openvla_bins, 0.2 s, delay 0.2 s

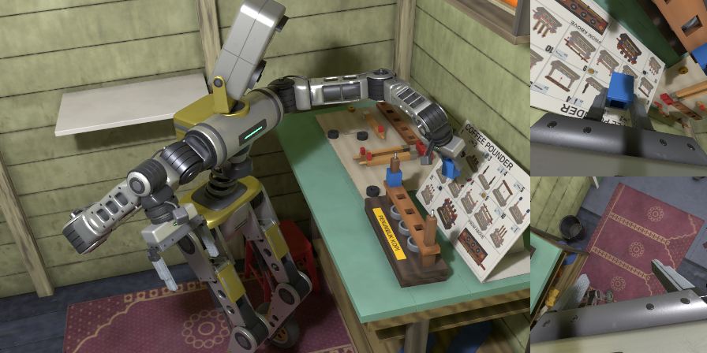R -148 186 1164, 39 88 28, -62 48 -62, 110. L 526 -39 1599, 48 54 70, -58 -41 71, 37. Base. Camera 1162, -7 -82 -57

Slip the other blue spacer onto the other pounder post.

128 128 128 128 128 128 255 109 139 91 132 149 142 62 128 128 128
